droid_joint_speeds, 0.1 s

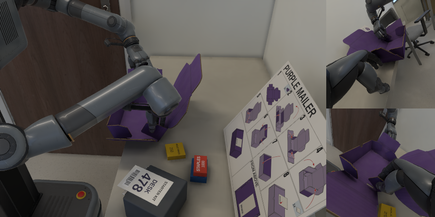R joints 39 25 -33 85 77 -84 -50, 546 -31 838, -12 3 -99, -7 100 4, 0, tips 17 39 123, 24 53 125, 6 52 123, -13 51 120. L joints -12 70 -9 120 98 -38 -46, 460 275 835, 15 -22 -96, -56 78 -27, 59, tips 17 -9 124, 27 -85 125, 6 -85 124, -16 -86 121. Torso joints 649. Base. Camera 647 -687 1394, -8 80 -59, 100 8 -2

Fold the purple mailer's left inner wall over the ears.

[0.00, 0.00, 0.00, -0.01, 0.00, 0.00, 0.00, 1.00, 0.000, 0.000, 0.000, 0.000, 0.000, 0.000, 0.000, 0.000, 0.000, 0.000, 0.000, 0.000, -0.40, 0.14, 0.00, 0.41, -0.73, 0.64, 0.90, 0.38, 0.000, 0.000, 0.000, 0.000, 0.000, 0.000, 0.000, 0.000, 0.000, 0.000, 0.000, 0.000, 0.000, 0.000, 0.000, 0.00]
